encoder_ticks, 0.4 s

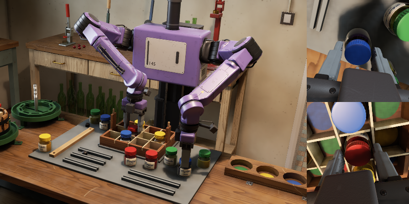R joints 114 12 55 103 91 68 -119, 431 -10 83, 0 0 -100, -4 -100 0, 53. L joints 114 34 38 82 -42 -69 -29, 575 269 73, 0 0 -100, -98 -22 0, 52. Torso joints 745. Base. Camera 1813 606 789, -87 -34 -36, -38 92 6
3345,2189,2671,3220,3082,2820,699,53,3348,2436,2485,2978,1574,1263,1723,52,745,0,0,2048

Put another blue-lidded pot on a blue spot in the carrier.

3356,2186,2665,3223,3095,2812,699,58,3354,2435,2485,2980,1578,1258,1727,33,743,0,0,2048
